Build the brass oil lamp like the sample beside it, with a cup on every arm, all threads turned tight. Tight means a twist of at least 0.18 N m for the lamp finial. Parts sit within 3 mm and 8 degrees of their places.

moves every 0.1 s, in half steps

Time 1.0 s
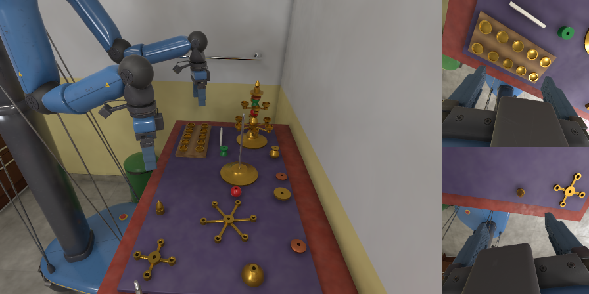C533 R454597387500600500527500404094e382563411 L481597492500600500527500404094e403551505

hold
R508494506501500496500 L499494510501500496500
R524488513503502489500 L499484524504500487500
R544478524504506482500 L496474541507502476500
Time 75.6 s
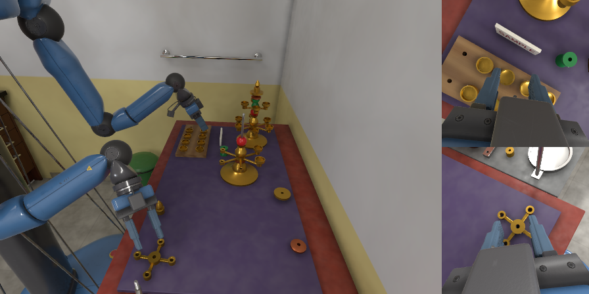C533 R460630343539574446419500442044e371610337 L484626490545588514531500405049e389610460

L442512552501464501500
L442512552500464503500
L443512551500466500500
L453510541500472500500
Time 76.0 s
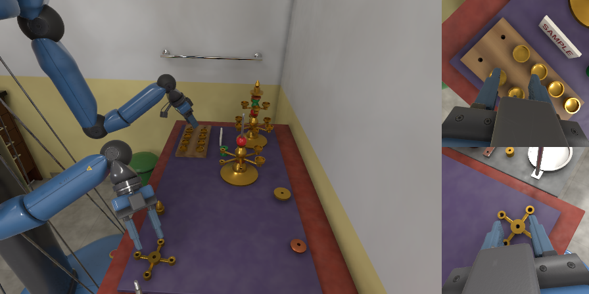C533 R460630343539574446419500442044e371610337 L471629502540588526555500416049e382611459

L466508528501480501500
L482504516501490501500
hold
L500500500500500500500
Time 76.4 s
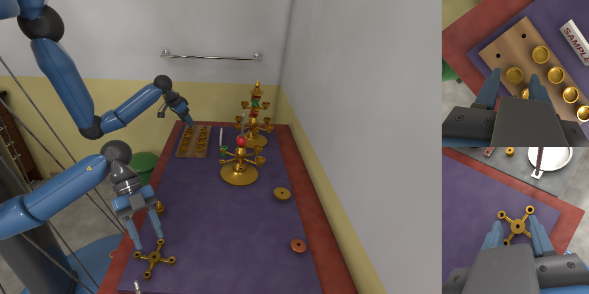C533 R460630343539574446419500442044e371610337 L467630506537588530563500422049e379612458

hold
L501502499
L504518501
L508534506
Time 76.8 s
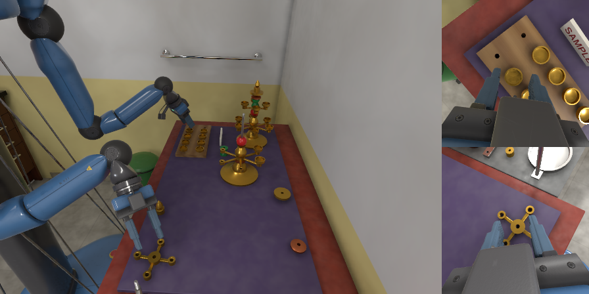C533 R460630343539574446419500442044e371610337 L467633506537588530563500422049e379612458

L510542507
L508540506
L504526504
L501512501499500499460
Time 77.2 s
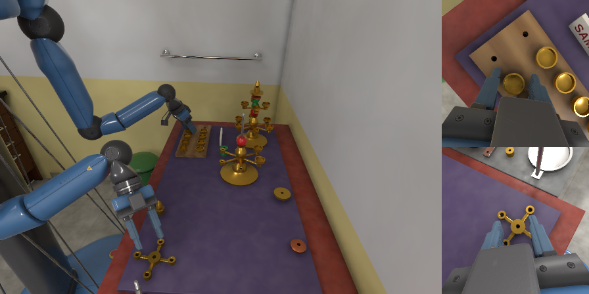C533 R460630343539574446419500442044e371610337 L469640508537588529563500422049e378612458

L500504500499500499460
L500502500500500500460
L500500500500500500460
L500500500500500500490
L500500500500500500490
L500500500500500500490
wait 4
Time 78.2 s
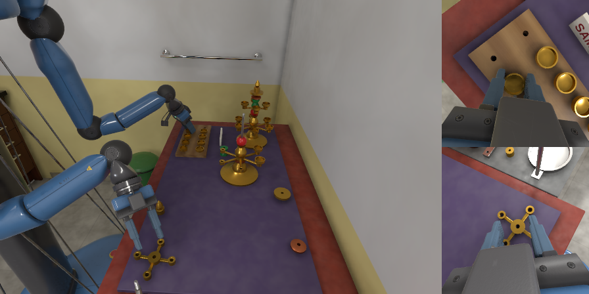C533 R460630343539574446419500442044e371610337 L469640507537588529563499422035e378612458

L501478499
L503458492500502500500
L507452470500504500500
L513454445500508500500
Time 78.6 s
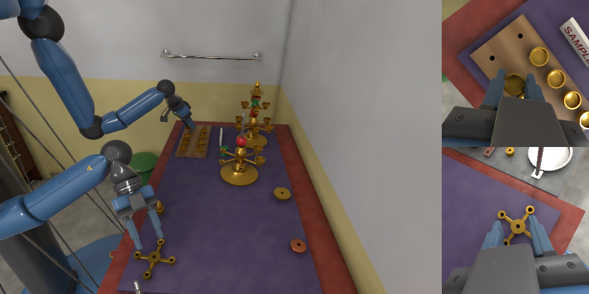C533 R460630343539574446419500442044e371610337 L470633504537588528561499421035e380612458

L517460424500514500500
L521466408500518500500
L524472402500520500500
L524474402499522501500
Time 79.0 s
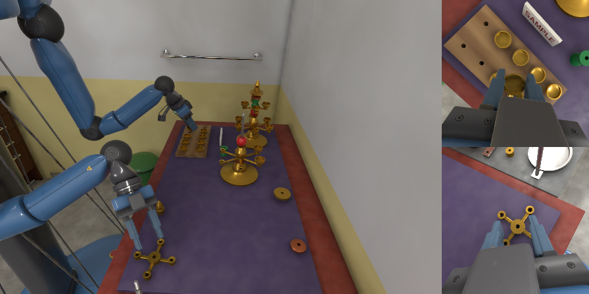C533 R460630343539574446419500442044e371610337 L474626485541588524551500414035e381612456

L524474402499522501500
L523476401500520500500
L526476401499520499500
L528476401499522499500
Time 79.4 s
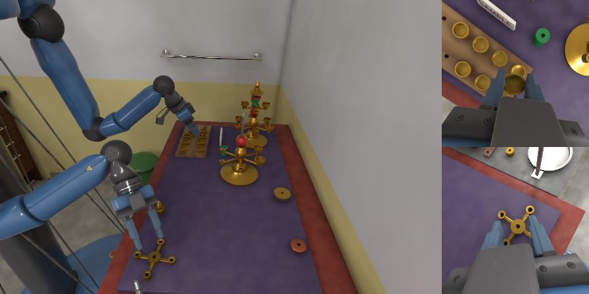C533 R460630343539574446419500442044e371610337 L479620464544588518537500407035e386611453

L533478402499522501500
L538480405499520501500
L547484411500518500500
L555488414499514499500
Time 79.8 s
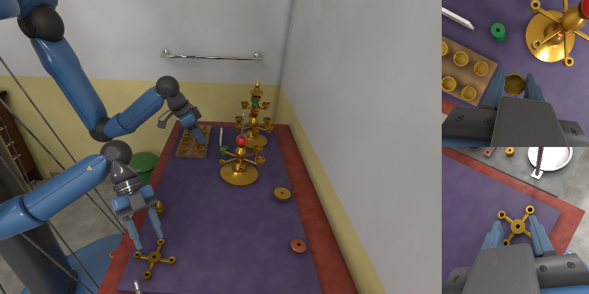C533 R460630343539574446419500442044e371610337 L486616445545589511524500403035e396608448

L564492419
L568496426500498500500
L574500432500496500500
L579504438499496499500
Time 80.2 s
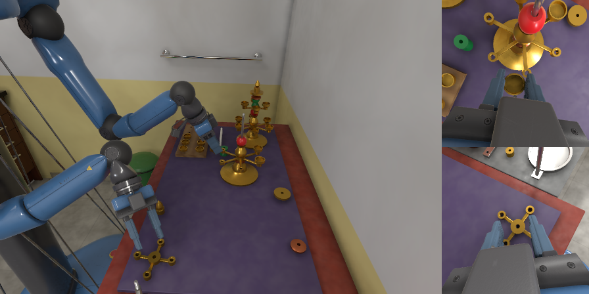C533 R460630343539574446419500442044e371610337 L503615426545589510521500402035e409601440

L582506443499496499500
L581506448499496499500
L566504456
L547502470500498500500
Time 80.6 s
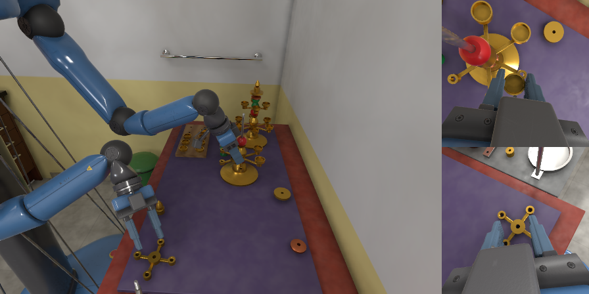C533 R460630343539574446419500442044e371610337 L520617414545589511524500403035e422591433

L525502486
hold
hold
hold
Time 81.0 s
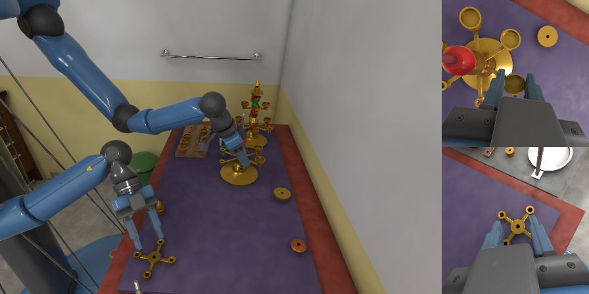C533 R460630343539574446419500442044e371610337 L523617412545589511525500403035e425589432

hold
hold
L500506500
L500512500
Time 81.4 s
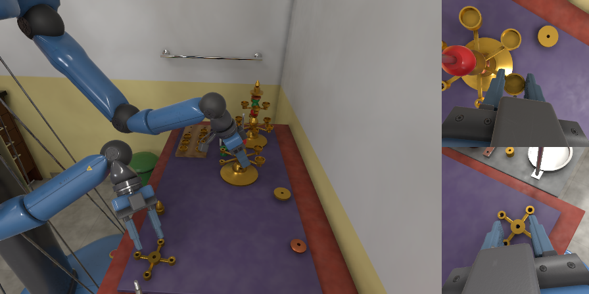C533 R460630343539574446419500442044e370610337 L523618412545589511525500403035e425589432

L500516500
L500518500
L499514501
L500508500499498499511
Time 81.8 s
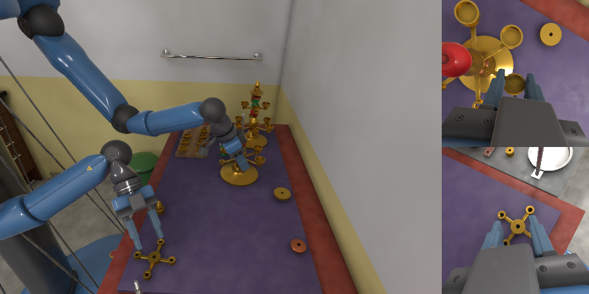C533 R460630343539574446419500442044e371610337 L523621412545589511525500403035e424590432

L500504500
L500502500500500500500
hold
hold
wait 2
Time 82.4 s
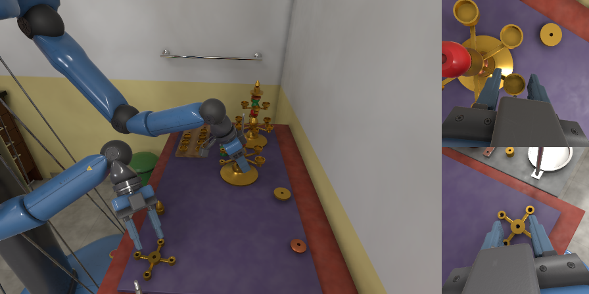C533 R460630343539574446419500442044e371610337 L523622412545589511525499403046e424590432

hold
L489478497
L475458500500500500503
L466462525501498499500
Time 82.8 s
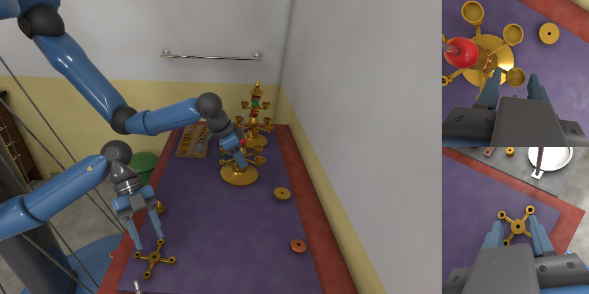C533 R460630343539574446419500442044e371610337 L520616412546588511525499403046e423591432

L462478558501496499500
L459496583500492500500
L459508598499490501500
L460512602501490501500
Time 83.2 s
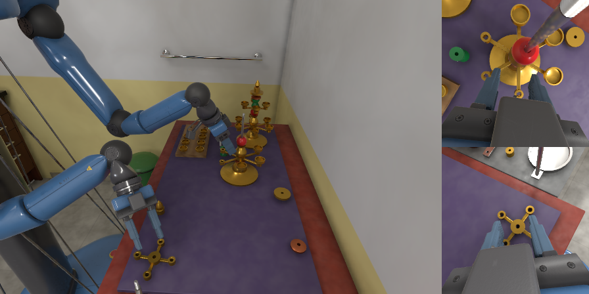C533 R460630343539574446419500442044e370610337 L511616431545588514531499405049e416598440

L462512603501488501500
L460512602500488500500
L460512602500488500500
L460514602503488500500
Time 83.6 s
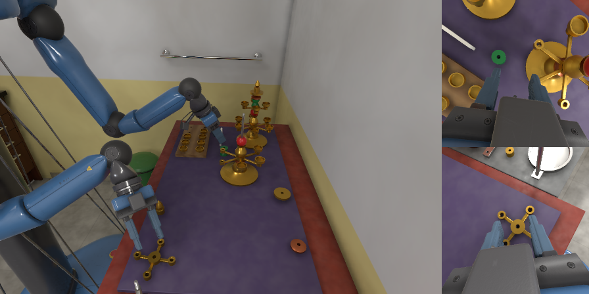C533 R460630343539574446419500442044e371610337 L502619454543588518539499408049e407604449

L460516602503490500500
L463516602500488500500
L463518602500486500500
L463520602501484501500
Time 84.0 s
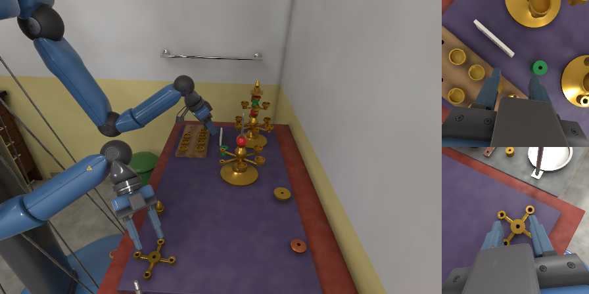C533 R460630343539574446419500442044e370610337 L494623477542588522548500412049e399607456

L465522603500482500500
L466524602501482499500
L467526598503482500500
L472522582501484501500
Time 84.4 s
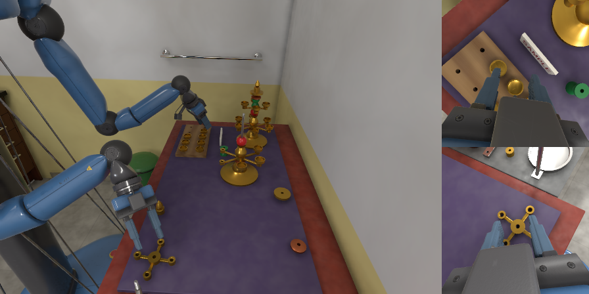C533 R460630343539574446419500442044e370610337 L486628499538588528559500419049e394608461

L480516559500488500500
L491508531500492500500
L497502508
hold
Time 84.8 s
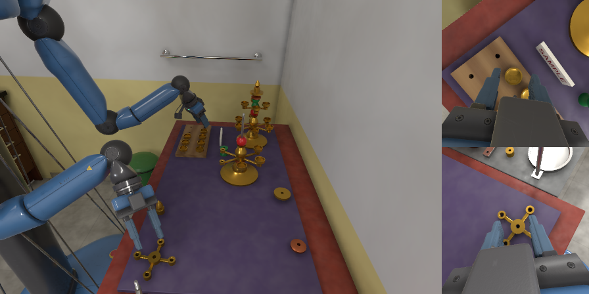C533 R460630343539574446419500442044e370610337 L484630505537588530563500422049e393608462

hold
hold
hold
L503518503500502500500
L507538507
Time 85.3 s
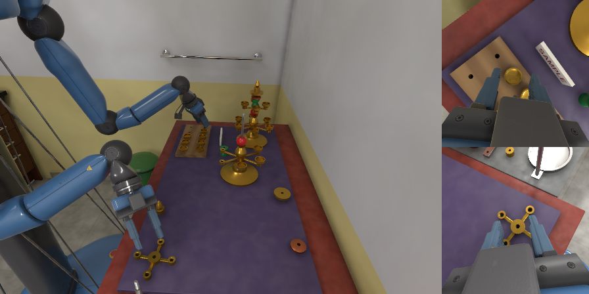C533 R460630343539574446419500442044e371610337 L485630505537588530563500422049e393609462

L507544507
L507538507
L504524504
L501512501500500500460
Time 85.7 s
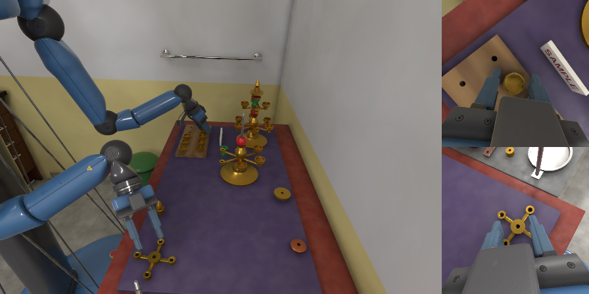C533 R460630343539574446419500442044e371610337 L486639507537588529562500422049e392609462

L500506500500500500460
L500502500500500500460
L500500500500500500460
L500500500500502500490
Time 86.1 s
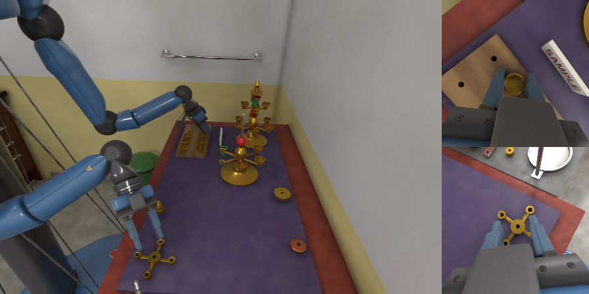C533 R460630343539574446419500442044e371610337 L486640507537588529562500422035e392609462

L500500500500502500490
L500500500500500500490
hold
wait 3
L501478499
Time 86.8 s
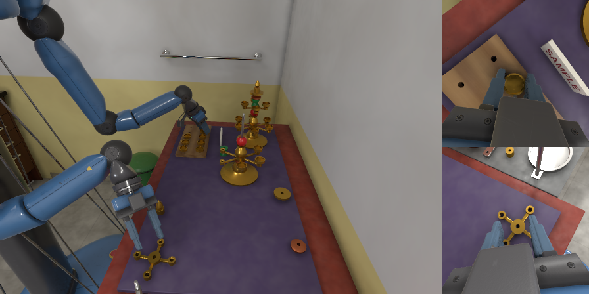C533 R460630343539574446419500442044e371610337 L486640507537588529562500421035e392609462

L506456494
L518450479500502500500
L531452460500504500500
L547456442500508500500
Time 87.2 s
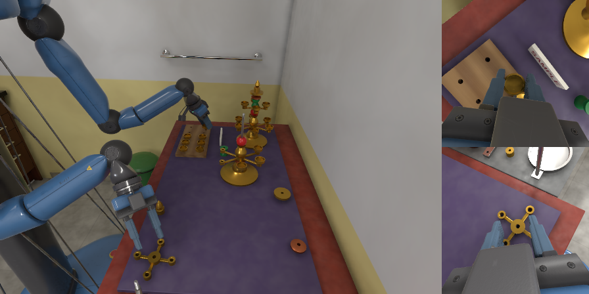C533 R460630343539574446419500442044e371610337 L490631502537588529561500420035e397607462

L557462429500510500500
L559470424500512500500
L559474421500514500500
L559476418499516499500
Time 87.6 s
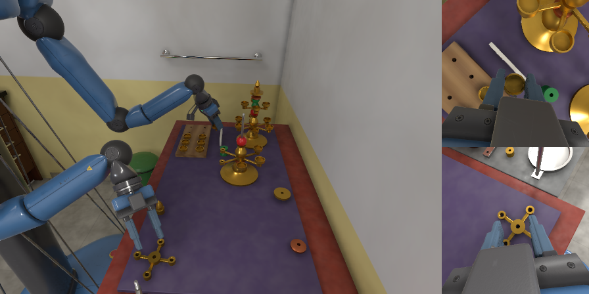C533 R460630343539574446419500442044e371610337 L503623485540588525553501415035e407603459

L557478415499520499500
L555480414500528500500
L554482412500532500500
L554484412499534499500
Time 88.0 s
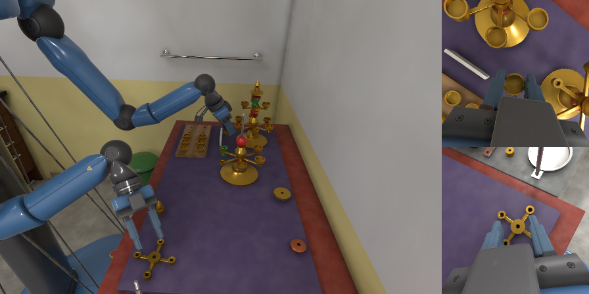C533 R460630343539574446419500442044e371610337 L514620469543588519539500408035e416599454

L550488417499532499500
L538490431500526500500
L528492449500520500500
L516496473499512499500
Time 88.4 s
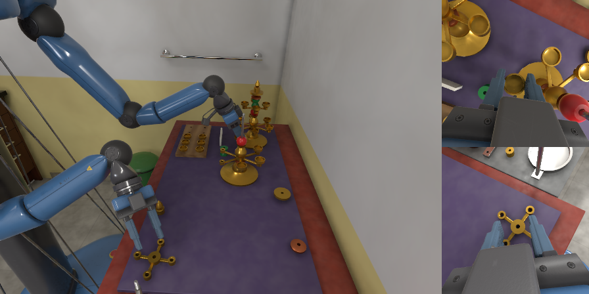C533 R460630343539574446419500442044e371610337 L525617451546588508516500401035e423594450

L504498493
L499498501500500500500
L499498501
L500500500
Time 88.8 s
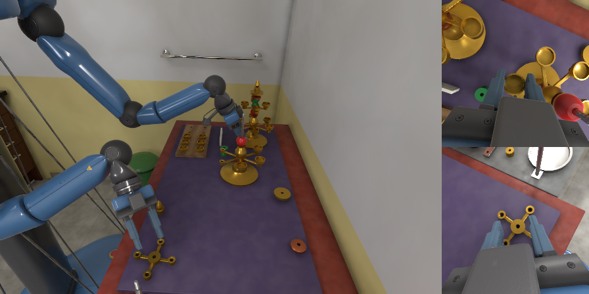C533 R460630343539574446419500442044e371610337 L525617450547588507514500401035e423594450

L500506500
L499512501
L497516500
L497516500
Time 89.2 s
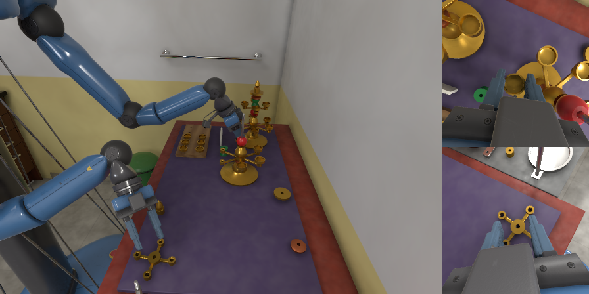C533 R460630343539574446419500442044e371610337 L525619450547588507514500401035e422594450

L500512500
L500508500500500500511
L499504501
L499504501
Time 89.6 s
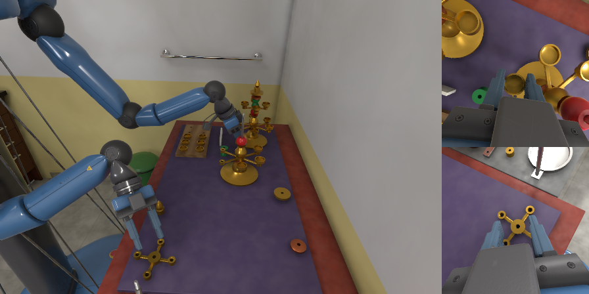C533 R460630343539574446419500442044e371610337 L525622450547588507514500401035e422595450

hold
hold
hold
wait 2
L489480497
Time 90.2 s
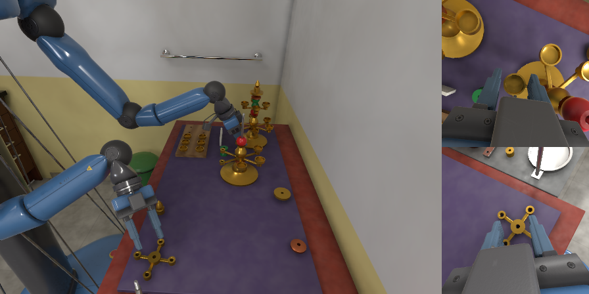C533 R460630343539574446419500442044e371610337 L525621450547588507514500401046e422595450

L476462499500500500503
L459466513500496500500
L443480531500492500500
L429500548500486500500
